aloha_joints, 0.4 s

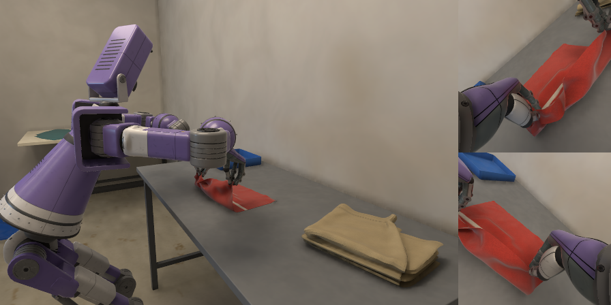R joints 119 54 -89 121 62 -72 58, 503 -138 909, -9 -2 -100, 97 24 -10, 0, tips 13 40 124, 17 49 125, 3 49 125, -12 47 122. L joints 113 50 -89 126 53 -77 70, 476 108 878, -10 2 -99, -98 17 10, 0, tips 16 -45 122, 24 -55 125, 4 -53 124, -13 -50 122. Torso joints 361. Base. Camera -15 -1122 1273, 45 87 -22, 89 -46 -1
[1.966, 0.864, -1.548, 2.199, 0.931, -1.348, 1.221, 0.00, 0.016, -0.045, 0.122, 0.024, -0.055, 0.125, 0.004, -0.053, 0.124, -0.013, -0.050, 0.122, 2.072, 0.941, -1.554, 2.114, 1.081, -1.250, 1.008, 0.00, 0.013, 0.040, 0.124, 0.017, 0.049, 0.125, 0.003, 0.049, 0.125, -0.012, 0.047, 0.122, 0.361, 0.000, 0.000, 0.000]

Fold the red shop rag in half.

[2.005, 0.852, -1.568, 2.179, 0.958, -1.354, 1.230, 0.00, 0.019, -0.065, 0.112, 0.020, -0.041, 0.119, 0.004, -0.046, 0.121, -0.013, -0.050, 0.122, 2.088, 0.916, -1.543, 2.073, 1.114, -1.267, 0.986, 0.00, 0.017, 0.060, 0.116, 0.019, 0.036, 0.120, 0.004, 0.043, 0.122, -0.012, 0.047, 0.122, 0.361, 0.000, 0.000, 0.000]
